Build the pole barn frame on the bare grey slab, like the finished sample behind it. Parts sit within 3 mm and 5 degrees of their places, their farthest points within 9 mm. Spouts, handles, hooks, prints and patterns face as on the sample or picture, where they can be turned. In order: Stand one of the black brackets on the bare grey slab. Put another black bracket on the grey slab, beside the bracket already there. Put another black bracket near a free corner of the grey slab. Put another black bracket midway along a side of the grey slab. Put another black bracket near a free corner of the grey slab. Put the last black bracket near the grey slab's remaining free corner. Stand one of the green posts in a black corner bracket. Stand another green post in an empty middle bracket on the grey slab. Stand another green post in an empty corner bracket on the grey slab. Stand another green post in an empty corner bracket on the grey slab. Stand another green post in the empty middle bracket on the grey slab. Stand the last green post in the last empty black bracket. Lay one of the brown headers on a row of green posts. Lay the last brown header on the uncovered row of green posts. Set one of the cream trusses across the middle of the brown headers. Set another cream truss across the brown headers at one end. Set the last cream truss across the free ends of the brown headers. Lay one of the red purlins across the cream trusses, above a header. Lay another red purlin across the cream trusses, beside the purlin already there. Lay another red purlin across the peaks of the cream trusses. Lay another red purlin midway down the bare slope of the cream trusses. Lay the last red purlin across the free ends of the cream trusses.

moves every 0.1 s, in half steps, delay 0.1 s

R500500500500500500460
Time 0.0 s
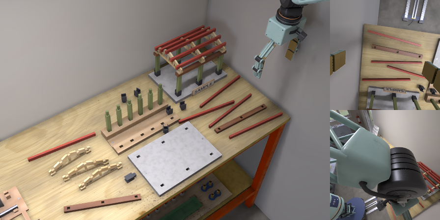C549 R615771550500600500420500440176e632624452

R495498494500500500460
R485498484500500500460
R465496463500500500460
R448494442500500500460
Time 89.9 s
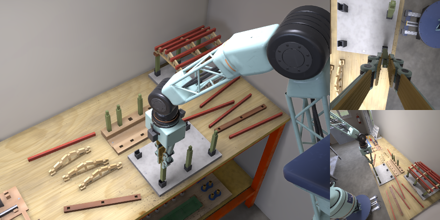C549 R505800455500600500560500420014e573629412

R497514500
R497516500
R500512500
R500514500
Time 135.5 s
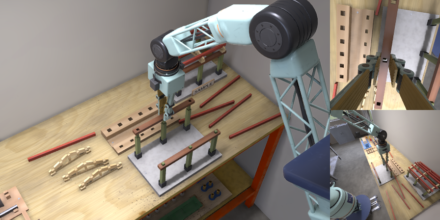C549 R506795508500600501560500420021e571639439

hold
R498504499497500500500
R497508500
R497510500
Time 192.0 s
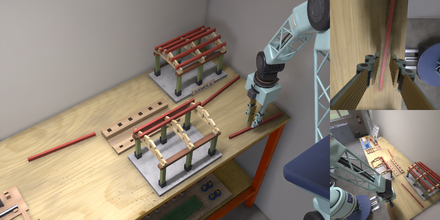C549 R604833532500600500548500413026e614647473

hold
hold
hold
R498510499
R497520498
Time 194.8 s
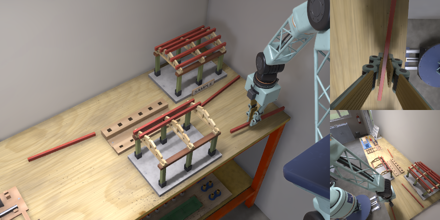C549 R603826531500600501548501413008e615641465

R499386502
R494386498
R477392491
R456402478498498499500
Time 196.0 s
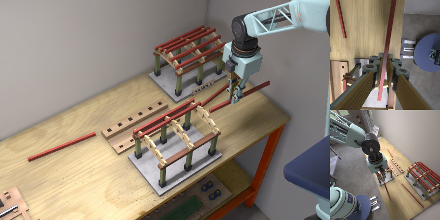C549 R568778513502600501553500415008e607624425

R396474449498496503500
R396476449498496503500
R396476449496494505500
R396478449496494505500
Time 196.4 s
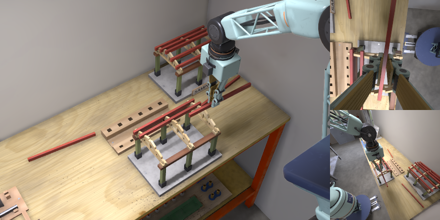C549 R546772503502600502555500417008e600623420

R394484448
R394492448498496503500
R398510450498494503500
R405526454
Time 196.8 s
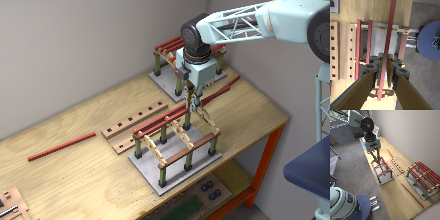C549 R525769492502600502558500419008e591624417

R427546464496496505500
R453558476
R477552491
R492534497
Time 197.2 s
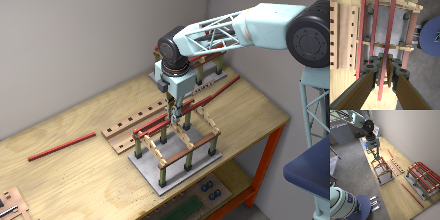C549 R512778486501600500560499420008e583628420

R500516500
hold
hold
hold
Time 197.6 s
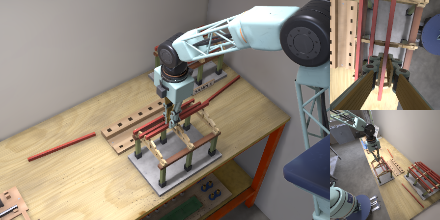C549 R511782486500600500560500420008e582628421

R498504499
R496508499
R496510499
R498510499
R500510500
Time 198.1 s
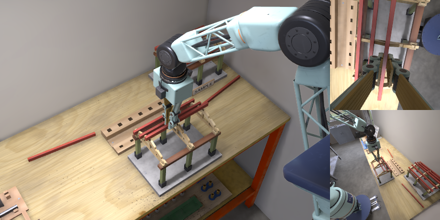C549 R511783486500600500560500420008e581629422

R500510500
R500512500
R500514500
R500514500
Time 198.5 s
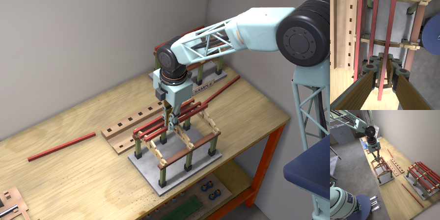C549 R511785486500600500560500420008e580629423

R500512500
hold
hold
hold
hold
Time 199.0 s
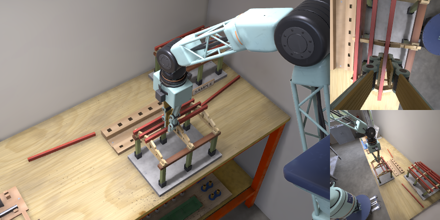C549 R511787486500600500560500420008e580629423

R500508500500500500514
hold
hold
hold
R500496500
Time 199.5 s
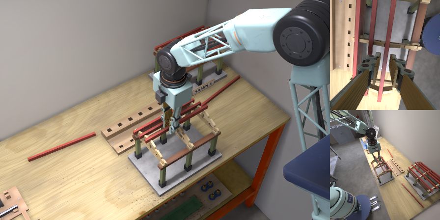C549 R511788486500600500560500420023e579630423

R500486500
R500472500
R504448505
R506434512500500500503
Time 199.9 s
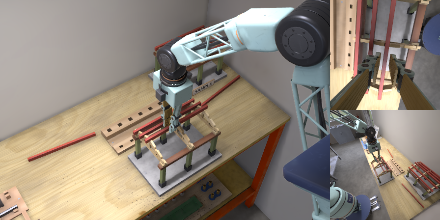C549 R511783486500600500560500420023e582628421

R521434532498498499500
R535450557
R546478583498496499500
R555498594
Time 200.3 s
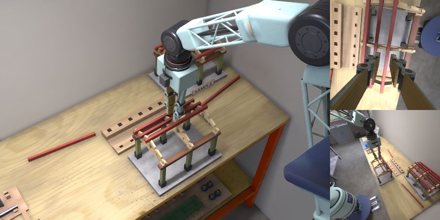C549 R516771494499600500561500421026e588627423

R559516599501496498500
R560526598503496500500
R558532597504496498500
R558536597504496498500
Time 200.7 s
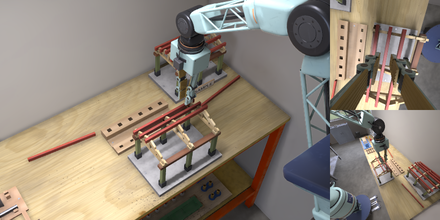C549 R528774514499600499563500423026e589631435

R556538597504496498500
R558538597504496498500
R557538595504496498500
R557538595504496498500
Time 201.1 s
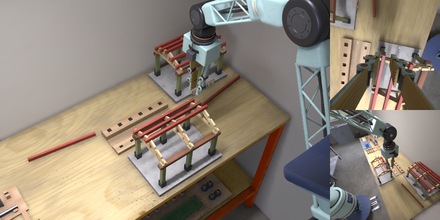C549 R540781534499600498566499425026e591637450

R558538597504496498500
R557540595504496498500
R557544595504496498500
R555548594506496499500
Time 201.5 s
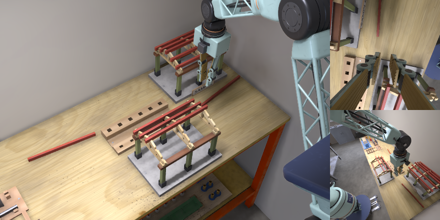C549 R551789554500600498568499427026e593645465

R553554590506496499500
R552562585506496499500
R545576577
R539590565504498498500
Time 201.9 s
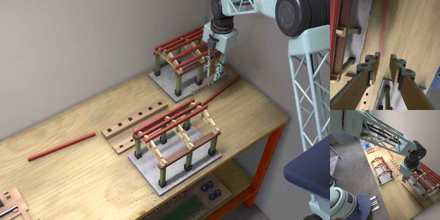C549 R562801572499600499570499429026e596656480

R526602543504498498500
R512612521
R504602505
R502590501
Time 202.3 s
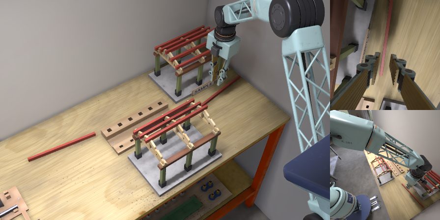C549 R567821580500600498571499429026e595668492

R501564498
R501540498
R501516498
R500506500502500501500
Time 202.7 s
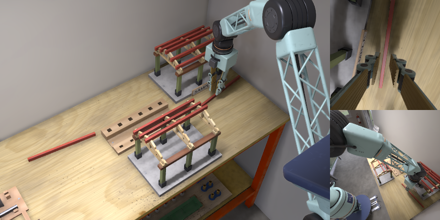C549 R567833580500600500571499429026e594672495

hold
hold
R498510499
R497520500
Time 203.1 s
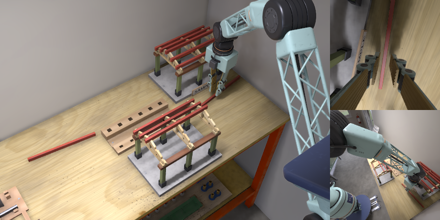C549 R567834580500600500571500429026e594672495

R499532502
R500534500
R500528500
R500516500
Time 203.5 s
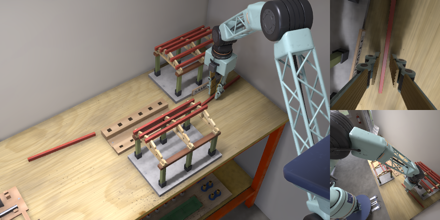C549 R567840580500600500571500429026e593675498

R500508500
hold
hold
R500500500500500500474
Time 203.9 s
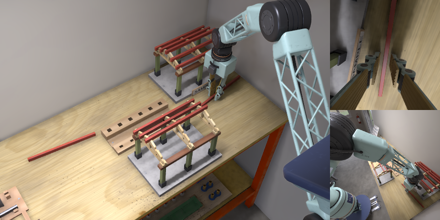C549 R566842580500600500571500429026e592676498

hold
hold
hold
hold
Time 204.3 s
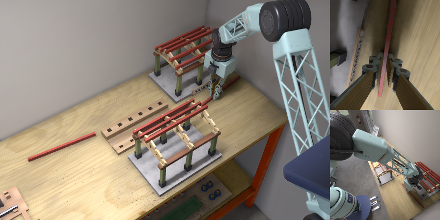C549 R566842580500600500571500429009e592676498

hold
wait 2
R500484500
R500466500
R500434500
